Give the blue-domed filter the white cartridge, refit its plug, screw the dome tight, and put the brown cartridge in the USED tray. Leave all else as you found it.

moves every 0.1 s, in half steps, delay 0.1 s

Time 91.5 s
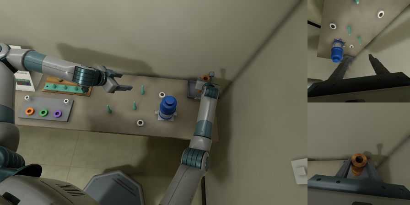C564 R595730409520565574597500474054e555685277 L476693377549577541439496579080e360642365

R499550494
R499536494
R499528494
R499516494
R497506494
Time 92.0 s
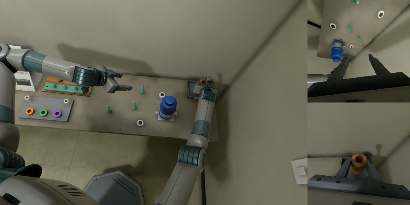C564 R596740409520564574597500474054e551684280 L476693377549576541439496579080e360642365

hold
hold
hold
R497500494500500500532
hold
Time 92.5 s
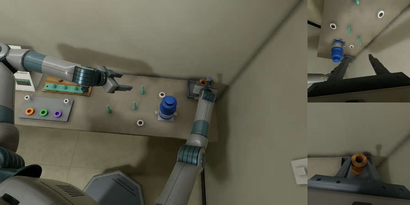C564 R596741409520564574597500474054e551684281 L476693377549576541439496579080e360642365

hold
hold
R499494492
R496484480
R491470467
R488448451
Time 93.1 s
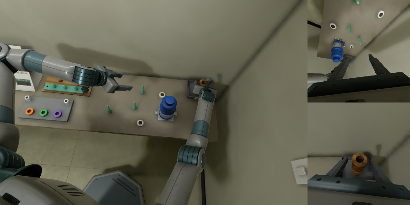C564 R595741409520564574597500474086e551685279 L476693377549576541439496579080e360642365

R487428443
R487412447
R488406457
R491410471
R494418480 L500498498
